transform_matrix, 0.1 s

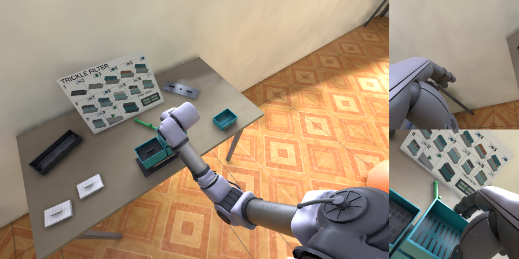R 560 -270 947, 0 0 -100, 98 -18 0, 75, tips 15 1 125, 24 90 126, 5 91 125, -12 43 55, -28 40 51. L 502 408 1070, 29 21 -93, -91 -25 -34, 96, tips 15 12 123, 26 -105 124, 5 -106 125, -16 -106 122, -40 -102 103. Base. Head -46 57. Camera 208 -50 1577, 38 -39 -84, -72 -70 0
right matrix: 0.180 0.984 -0.003 0.560 0.984 -0.180 0.000 -0.270 -0.001 -0.003 -1.000 0.947; gripper: 0.075; thumb: 0.015 0.001 0.125; index: 0.024 0.090 0.126; middle: 0.005 0.091 0.125; ring: -0.012 0.043 0.055; little: -0.028 0.040 0.051
left matrix: 0.307 -0.906 0.290 0.502 -0.944 -0.252 0.212 0.408 -0.119 -0.339 -0.933 1.070; gripper: 0.096; thumb: 0.015 0.012 0.123; index: 0.026 -0.105 0.124; middle: 0.005 -0.106 0.125; ring: -0.016 -0.106 0.122; little: -0.040 -0.102 0.103
base: 0.000 0.000 0.000
head: -0.801 1.000

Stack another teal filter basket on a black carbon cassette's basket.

right matrix: 0.180 0.984 -0.003 0.561 0.984 -0.180 0.000 -0.270 0.000 -0.003 -1.000 0.944; gripper: 0.060; thumb: 0.017 0.025 0.125; index: 0.023 0.077 0.126; middle: 0.005 0.080 0.124; ring: -0.012 0.043 0.056
left matrix: 0.307 -0.906 0.290 0.502 -0.944 -0.252 0.212 0.409 -0.119 -0.339 -0.933 1.070
